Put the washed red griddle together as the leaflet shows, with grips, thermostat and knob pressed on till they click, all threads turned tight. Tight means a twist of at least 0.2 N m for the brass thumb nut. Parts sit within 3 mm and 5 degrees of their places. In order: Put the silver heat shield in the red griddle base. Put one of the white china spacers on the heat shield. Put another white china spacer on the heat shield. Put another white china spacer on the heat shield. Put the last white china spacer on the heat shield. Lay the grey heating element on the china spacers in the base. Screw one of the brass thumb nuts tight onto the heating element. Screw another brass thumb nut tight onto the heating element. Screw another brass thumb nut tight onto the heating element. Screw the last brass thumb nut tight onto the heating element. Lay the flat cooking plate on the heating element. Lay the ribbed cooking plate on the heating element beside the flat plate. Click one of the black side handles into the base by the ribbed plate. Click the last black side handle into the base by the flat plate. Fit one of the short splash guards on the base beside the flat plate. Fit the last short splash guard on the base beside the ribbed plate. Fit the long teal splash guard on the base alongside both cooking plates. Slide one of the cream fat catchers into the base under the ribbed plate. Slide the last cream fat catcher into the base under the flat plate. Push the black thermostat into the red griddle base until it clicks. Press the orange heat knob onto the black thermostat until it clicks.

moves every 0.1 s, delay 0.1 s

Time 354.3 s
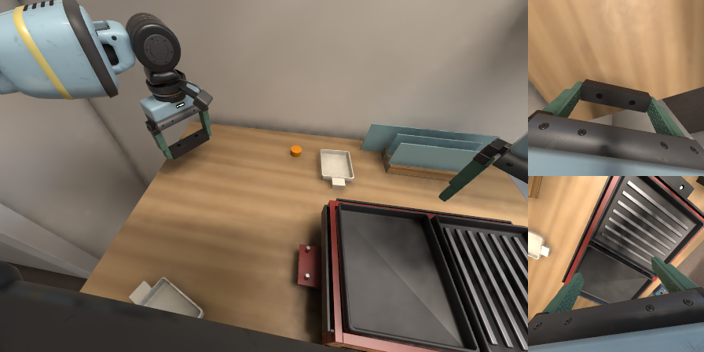C550 R573564281500600500557500418110e635525240 L455588347500600500432500427099e394529300 E510550

L504500496500504500500
L507500492500508500500
L511500489500512500500
L514499486500515500500
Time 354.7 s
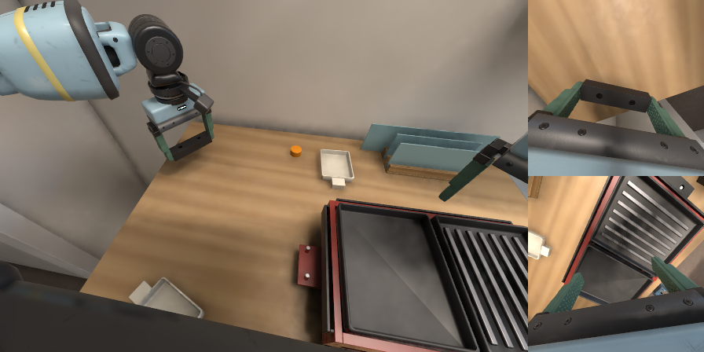C550 R573564281500600500557500418110e635525240 L457588345500600500426500433099e394529300 E510550

L515499484500517500500
L516500484500519500500
L516500484499519500500
L516500483499518500500e507497503
